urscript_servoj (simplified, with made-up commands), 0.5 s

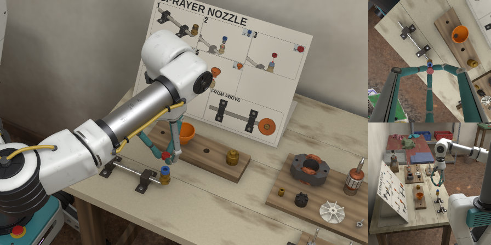R joints 98 22 -81 88 -90 99 -135, 541 19 129, 1 0 -100, 93 37 1, 15, tips 0 -12 198, 13 7 199, -13 7 199. Torso joints 262. Camera 890 -743 1123, -26 64 -73, 91 42 5
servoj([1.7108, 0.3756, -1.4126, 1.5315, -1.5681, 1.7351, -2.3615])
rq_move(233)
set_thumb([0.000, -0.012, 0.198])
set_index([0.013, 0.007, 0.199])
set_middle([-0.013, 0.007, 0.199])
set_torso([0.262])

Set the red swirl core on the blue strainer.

servoj([1.7082, 0.3769, -1.4151, 1.5314, -1.5716, 1.7325, -2.3630])
rq_move(255)
set_thumb([0.000, -0.004, 0.197])
set_index([-0.001, 0.000, 0.194])
set_middle([0.000, 0.000, 0.194])
